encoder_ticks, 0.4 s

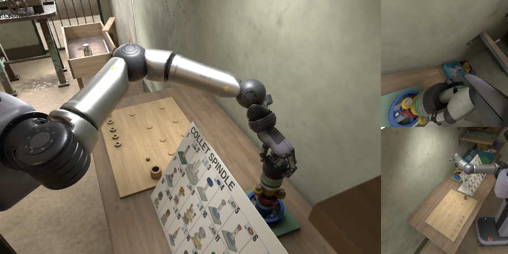R joints 105 -14 -76 94 55 -48 36, 422 -489 218, 0 1 -100, -24 -97 -1, 52, tips 10 6 105, 20 71 106, 5 71 105, -8 35 47. Torso joints 845. Base. Camera -100 -566 730, 66 42 -62, 53 -85 -1
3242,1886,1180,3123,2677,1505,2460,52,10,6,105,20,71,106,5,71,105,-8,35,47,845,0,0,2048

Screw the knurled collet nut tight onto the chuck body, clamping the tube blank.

3128,2080,1077,2723,2579,972,3172,37,15,22,104,19,65,105,5,63,104,-9,36,47,845,0,0,2048
